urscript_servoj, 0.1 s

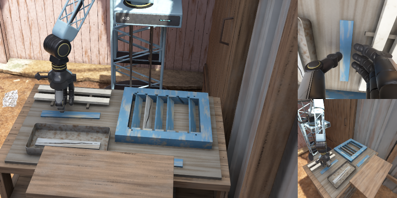R joints 9 49 -20 95 25 39 136, 723 -279 809, 3 0 -100, -100 -3 -3, 27, tips 0 -26 176, 30 25 178, 0 24 178, -30 24 178. Torso joints 474. Camera 2098 98 1866, -81 -1 -59, -4 100 4
servoj([0.1638, 0.8517, -0.3414, 1.6581, 0.4329, 0.6813, 2.3782])
rq_move(209)
set_thumb([0.000, -0.026, 0.176])
set_index([0.030, 0.025, 0.178])
set_middle([0.000, 0.024, 0.178])
set_ring([-0.030, 0.024, 0.178])
set_torso([0.474])

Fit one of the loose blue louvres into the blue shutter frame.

servoj([0.1657, 0.8764, -0.3329, 1.6537, 0.4435, 0.6608, 2.3746])
rq_move(208)
set_index([0.030, 0.026, 0.178])
